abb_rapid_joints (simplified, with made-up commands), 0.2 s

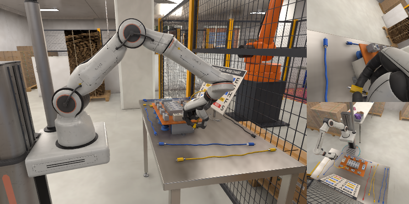R joints 14 40 84 -115 -94 54, 633 -4 972, 22 14 -96, -52 86 1, 0, tips 24 51 154, 26 79 156, 9 64 90, -14 61 80, -31 59 73. Torso joints 588. Base. Camera 170 -780 1368, 28 92 -28, 96 -29 -1
MoveAbsJ [13.5,39.6,84.3,-115.4,-94.1,53.9], v10, fine, tool0;
g_MoveTo 0.0;
Set_thumb [23.7,50.7,153.8];
Set_index [26.3,78.7,156.0];
Set_middle [9.4,64.1,89.6];
Set_ring [-14.1,61.2,79.9];
Set_little [-31.4,59.5,72.5];
Set_torso [588.4];
Set_base [0.0,0.0,0.0];

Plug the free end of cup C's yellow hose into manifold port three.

MoveAbsJ [13.2,31.2,92.2,-108.5,-90.9,51.7], v400, fine, tool0;
Set_thumb [27.6,72.3,142.2];
Set_index [30.6,56.9,143.1];
Set_ring [-14.2,61.5,79.7];
Set_little [-30.9,59.5,72.4];
Set_base [0.0,-0.1,0.0];
